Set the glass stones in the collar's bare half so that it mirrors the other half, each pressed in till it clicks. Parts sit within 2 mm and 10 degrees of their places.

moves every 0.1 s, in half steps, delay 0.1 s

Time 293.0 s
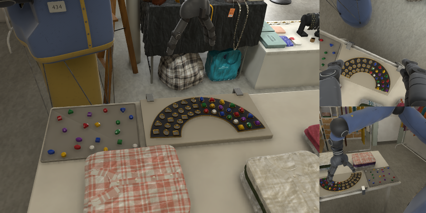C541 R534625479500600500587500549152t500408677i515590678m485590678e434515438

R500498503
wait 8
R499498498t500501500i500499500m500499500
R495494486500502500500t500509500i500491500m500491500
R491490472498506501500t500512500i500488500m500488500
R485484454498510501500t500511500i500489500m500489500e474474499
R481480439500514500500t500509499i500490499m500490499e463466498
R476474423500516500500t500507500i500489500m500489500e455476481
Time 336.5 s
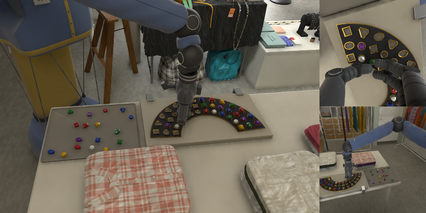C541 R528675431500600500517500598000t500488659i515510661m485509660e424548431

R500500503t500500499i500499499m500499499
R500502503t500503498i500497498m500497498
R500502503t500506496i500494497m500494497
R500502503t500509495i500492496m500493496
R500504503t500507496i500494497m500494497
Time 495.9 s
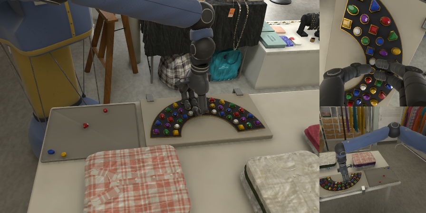C541 R538674443500600501461500592003t500487658i515514660m485512660e432558436

R500502503t500503500i500495500m500495500
R500502503t500503500i500495500
R498502501t500499500i500499500m500500501
R500500500t500502499i500498499m500498499
R500502503t500505497i500496498m500496498
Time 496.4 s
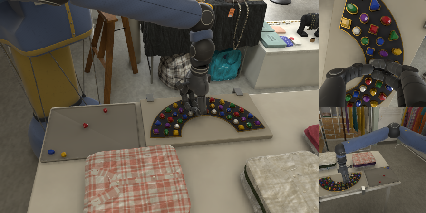C541 R538675443500600501461500592000t500489658i515509660m485508660e432559436

R500504503t500509495i500493496m500493496
R500504503
R501506502t500505498i500496498m500496498
R500508503t500501500i500499500m500499500
R500516503t500500501i500500501
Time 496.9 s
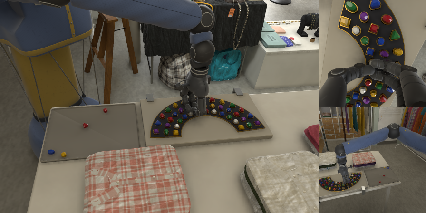C541 R538677443500600501461500592000t500494656i515505658m485505658e433560436

R500526503t500503499i500498500m500497499
R500532503t500505498i500496499m500494497
R500540503
R500540503m500495498
R498536504
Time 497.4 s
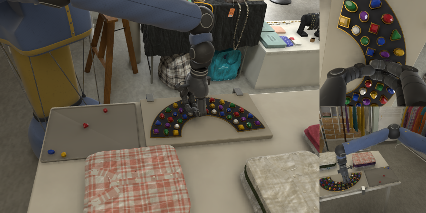C541 R538678443500600500461500592000t500494653i515506655m485504657e434561436

R498518504
R498500504
R498484504
R498470504
R494460502t500505498
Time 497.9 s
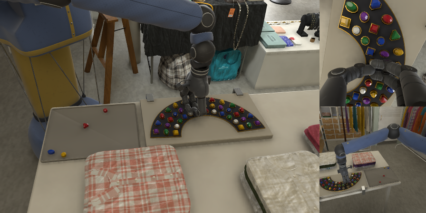C541 R539675443500600500461499592000t500494656i515505658m485505659e433559436

R490462500t500504498m500496498
R493478500i500496499
R497492502i500497499
Rt500503498
Rt500503499m500497499
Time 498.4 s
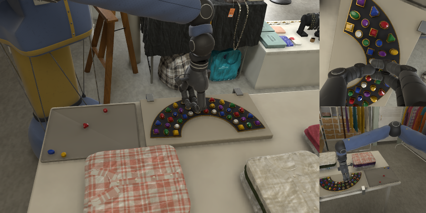C541 R537670443500600501461500592000t500494656i515505659m485505659e431556435

Rt500501500i500499500m500499499
Rt500499501i500501501m500501500
R493494500t500498501i500502501m500502500e502496503
R477486500t500493502i500506501m500506501
R456482501500498500500t500488501i500512500m500512500
R433486498500496500500t500486501i500513500m500513500
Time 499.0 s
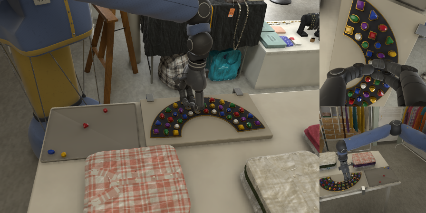C541 R533668442500600500461500592000t500488659i515511660m485510660e427553432

R414494495500496500500
R398496492500496500500t500495500
R389498489
R385498484501496502500e411488442
R386498479e409488446
